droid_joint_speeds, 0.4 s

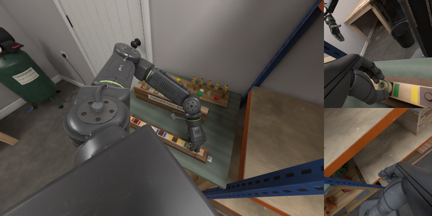R joints 111 127 -132 125 -76 57 -140, 264 -330 105, -14 87 -48, 76 -21 -62, 81, tips 13 -10 103, 18 89 104, 3 90 105, -11 90 102, -24 88 86. L joints 76 62 -106 124 101 -47 -62, 319 144 56, 0 0 -100, 34 94 0, 20, tips 13 -21 105, 20 -53 105, 5 -55 105, -9 -35 48, -18 -35 44. Torso joints 791. Base. Head 53 53. Camera 96 59 593, 36 49 -80, 80 -60 0

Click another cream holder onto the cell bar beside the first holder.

[0.00, 0.00, 0.00, 0.00, 0.00, 0.00, 0.00, 0.00, 0.000, 0.000, 0.000, 0.000, 0.000, 0.000, 0.000, 0.000, 0.000, 0.000, 0.000, 0.000, 0.000, 0.000, 0.000, 0.24, 0.21, 0.17, 0.29, 0.08, -0.14, 0.31, 0.65, 0.000, 0.007, -0.003, 0.000, -0.010, 0.000, 0.000, -0.008, 0.000, 0.000, 0.000, 0.008, 0.001, 0.003, 0.006, 0.000, 0.000, 0.000, 0.000, 0.00, 0.00]
